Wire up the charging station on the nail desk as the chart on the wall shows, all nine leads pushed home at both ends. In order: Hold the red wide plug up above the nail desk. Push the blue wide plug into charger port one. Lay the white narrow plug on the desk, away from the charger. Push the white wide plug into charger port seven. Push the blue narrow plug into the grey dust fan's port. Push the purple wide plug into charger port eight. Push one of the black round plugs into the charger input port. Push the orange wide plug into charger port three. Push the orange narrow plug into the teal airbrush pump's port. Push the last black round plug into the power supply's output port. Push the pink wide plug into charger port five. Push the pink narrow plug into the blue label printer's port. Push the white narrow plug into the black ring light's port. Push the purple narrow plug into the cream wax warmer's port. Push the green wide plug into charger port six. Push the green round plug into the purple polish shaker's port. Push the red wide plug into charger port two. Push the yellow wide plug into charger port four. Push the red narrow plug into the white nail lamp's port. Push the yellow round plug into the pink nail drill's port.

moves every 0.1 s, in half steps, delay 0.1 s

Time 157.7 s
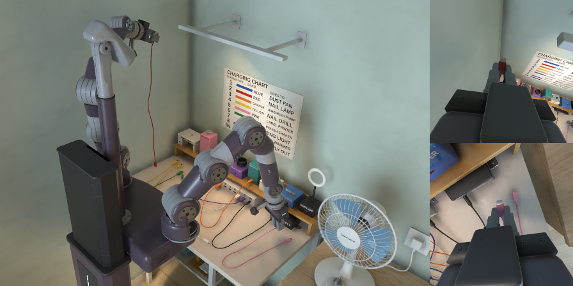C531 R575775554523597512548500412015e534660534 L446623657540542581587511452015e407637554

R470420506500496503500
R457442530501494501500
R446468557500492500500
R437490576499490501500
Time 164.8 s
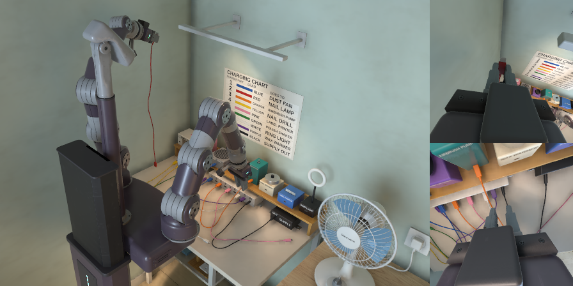C531 R543760593520597516564500423022e507650548 L446623657541542581587510451015e407637554

R573500411499508499500
R574500413499508499500
R574506413499510499500
R574514413499510499500
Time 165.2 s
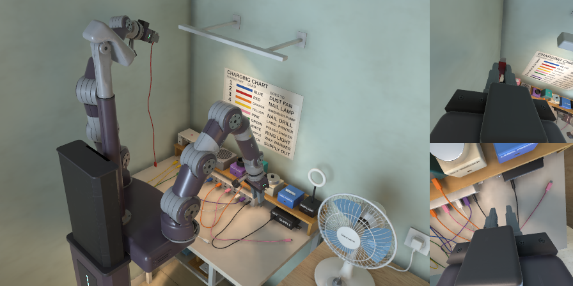C531 R558760575520597515560500420022e515649539 L446623657541542581587510451015e407637554

R571528415499508499500
R570542420499508499500
R564552431499508499500
R554556443499506499500
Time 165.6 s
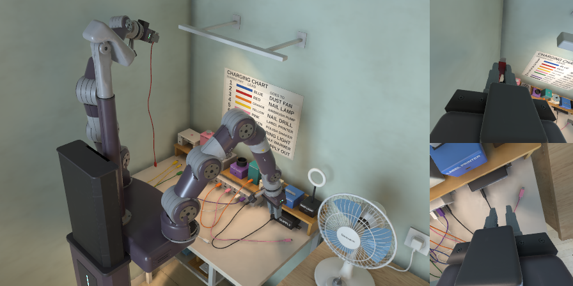C531 R574766557521597514555500417022e527653532 L446623656541542581587510451015e407637554

R539550457497506497500
R526536470
R513520482
R504508490
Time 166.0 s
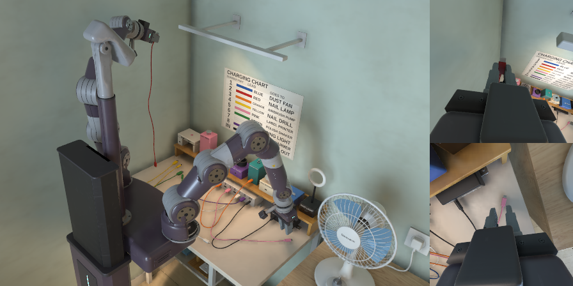C531 R583777548522597513552499415022e537661529 L447623656540542581587511451015e407637554

hold
hold
R497498500
hold
hold
